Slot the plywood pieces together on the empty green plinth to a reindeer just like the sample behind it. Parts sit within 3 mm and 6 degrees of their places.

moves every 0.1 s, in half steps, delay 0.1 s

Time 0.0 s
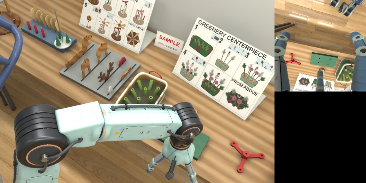C551 R531729359501600500436500577142t500418647i571541647m429541647e452642332

hold
R503500505502504498500
R508500510507512495500
R513498517512520492500
R517498519516526489500
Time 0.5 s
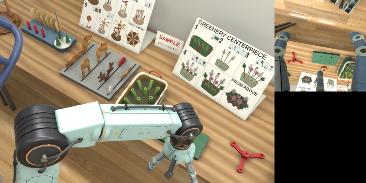C551 R533729361504600505443498582142t500418647i571541647m429541647e451641332

R522496522519530487500
R524494523519532487500
R525494521519532487500
R525494519519530485500
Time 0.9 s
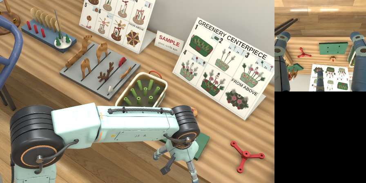C551 R539727366518597517466490593142t500418647i571541647m429541647e449641331

R522492514517526487500
R518492511514522490500
R513496506509514494500
R506498503
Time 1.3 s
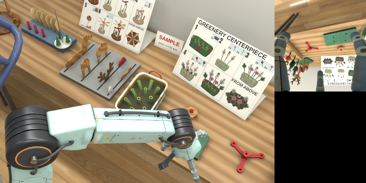C551 R543726369526594523478483596142t500418647i571541647m429541647e447640331

hold
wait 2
B502502502
B509506507
B518513514
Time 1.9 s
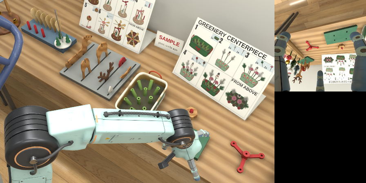C551 R543726369526594523477483596142t500418647i571541647m429541647e447640333

B526520521
B533526528
B539530532
B543533536
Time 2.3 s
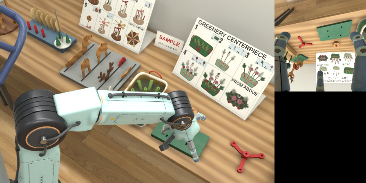C551 R543726392525594525470483594142t500418647i571541647m429541647e451640350

B545535538
B546536539
B546536539
B544534537
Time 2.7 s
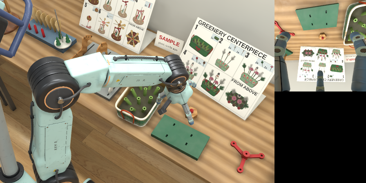C551 R540726429522594527460483590142t500418647i571541647m429541647e453640377

B540531533
B534526528
B527521523
B520515517
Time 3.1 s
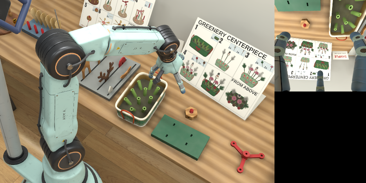C551 R533726459519594529451483586142t500418647i571541647m429541647e452640397

B511508509
hold
hold
hold
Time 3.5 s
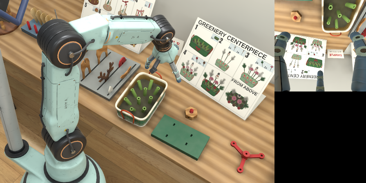C551 R531726466518594529449483584142t500418647i571541647m429541647e452640400

hold
hold
R489498504t500509500i492495500m508495500
R476496510t500512500i490494500m510494500
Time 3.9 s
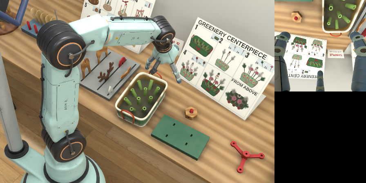C551 R531726466518594530449483585142t500420647i569540647m431540647e451640400

R453500522498496502500t500511500i490495500m510495500
R433506533495492503500t500508499i491495499m509495499
R418510540493488505500t500506500i491495500m509495500
R411512543491486504500t500505500i491494500m509494500
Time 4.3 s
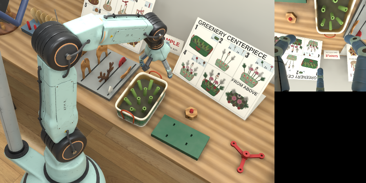C551 R517727472515595527445485582114t500434647i556532647m444532647e448640398

R409514543491486506500t500506500i490494500m510494500
R407516544489484506500t500507500i490494500m510494500
R407518544489482506500t500508500i490495500m510494500
R407518544489482506500t500508500i490494500m510494500
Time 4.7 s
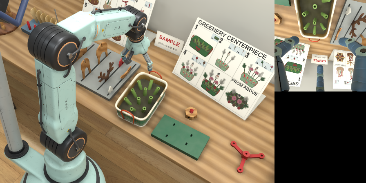C551 R499730480510597521438489577094t500440647i546526647m454526647e448640399

R409518544489482506500t500508500i490494500m510494500
R408520546489482506500t500508500i490494500m511494500
R411520545489484506500t500509500i489494500m511494500
R409522544489484506500t500511500i489494500m511494500
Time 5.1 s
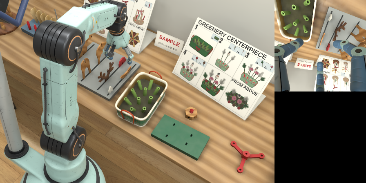C551 R476734491504599512427494568066t500452647i533519647m468518647e450641405

R407522544489482504500t500512500i489494500m511494500
R409522544489484504500t500512500i491495500m506496500
R409526544489484504500t500512500i495497500m505497500
R411528543491486503500t500513500i496498500m504498500
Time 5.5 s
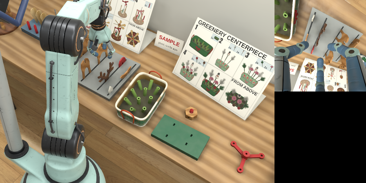C551 R458739499501600505421498561043t500465647i522513647m477513647e449645417

R418528540493490503500t500503499i496497498m505498498
R429528534496492501500t500510496i485491493m516491493
R451524524t500503499i496498499m504498499
R473518513500498502500t500512497i489494495m511493495
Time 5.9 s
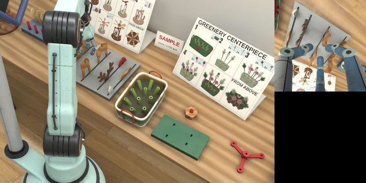C551 R441745507501600500416501554021t500476645i513508644m487508644e446649427

R489510504t500499502i508505503m492504503
Rt500499502
Ri509505504m491505504
hold
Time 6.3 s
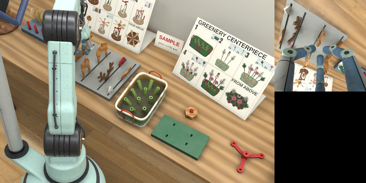C551 R439747508500600500416500554027t500477646i518511646m482510646e446650428

hold
hold
R500506500
R498516502
R496530501
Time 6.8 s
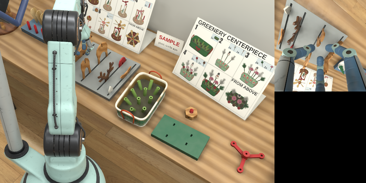C551 R439748508500600500416500554029t500477647i520511647m481511647e446650429

R495542503
R498550502
R500556500
R500554500
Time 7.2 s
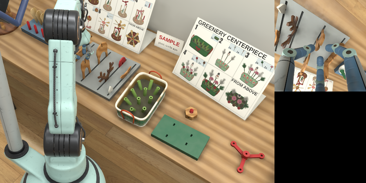C551 R438757508500600500416500554029t500477647i520511647m481511647e445652434

R500546500
R500534500
R500520500
R500508500
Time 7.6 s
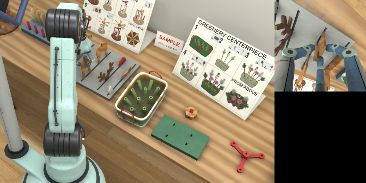C551 R438766508500600500416500554029t500477647i520511647m481511647e445655437

hold
hold
Rt500505500i495497500m505497500
hold
Rt500505500i495497500
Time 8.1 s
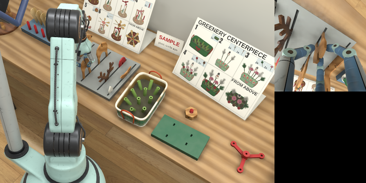C551 R438767508500600500416500554022t500481647i517510647m483509647e445655437

Rt500505500i495497500m505497500
Rt500505500i495497500m505497500
Rt500505500i495497500m505497500
Rt500505500i495497500m505497500
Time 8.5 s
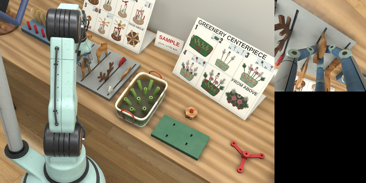C551 R438767508500600500416500554012t500486647i512507647m488507647e445655437

Rt500501500i495497500
R500502500t500500499i494496499m500500499
Rt500503499i497498499m503498499
Rt500511495i491494494m511493494
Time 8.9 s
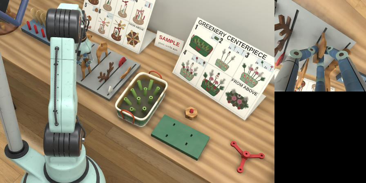C551 R438767508500600500416500554007t500486647i507505648m491506647e445655437

R500500500t500518491i483489486m519488487
R500498500t500521488i477485481m523485482
R500486500i479485482
R500470500i479486483
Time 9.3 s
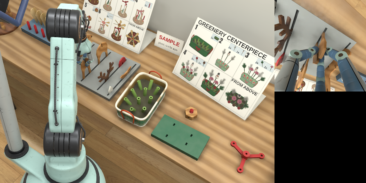C551 R438766508500600500416500554001t500488647i505505646m494505646e445654437

R503444496
R510420492
R531406477498500498500
R552404461497500495500
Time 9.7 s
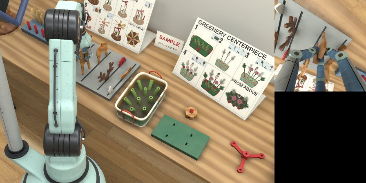C551 R440753507500600500416500554001t500488647i505505646m494505646e446649428

R571418446495500493500
R585436432495500493500
R595458426495500493500
R597476422493500493500
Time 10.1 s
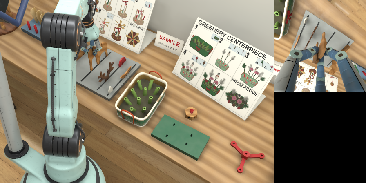C551 R456736494504600498416505554001t500488647i505505646m494505646e449643412

R600488420493500493500
R604496421493500493500
R602504421493500493500
R602512419494500491500
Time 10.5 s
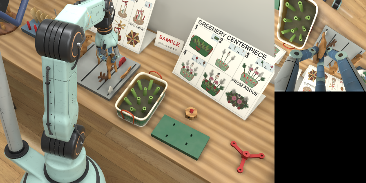C551 R478734477509599494416510554001t500488647i505505646m494505646e449640402

R602518421494498491500
R602520421494498491500
R600524420494500491500
R599528422496500491500
